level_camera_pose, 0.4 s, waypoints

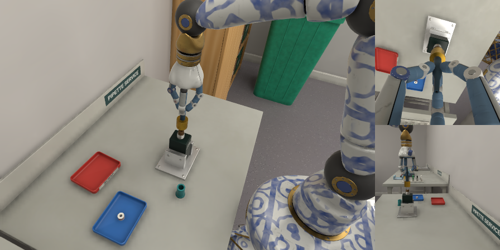R 26 435 528, 0 100 0, 79 0 -61, 10, tips 0 -13 146, 11 7 146, -11 7 145. Base. Camera 1433, 6 69 72, 100 -9 0
R506609382500600500579500439010t500500500i500500500m500500500 B500500500

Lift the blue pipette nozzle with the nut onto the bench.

R511599392500600500558500418000t500517490i479487485m520488486
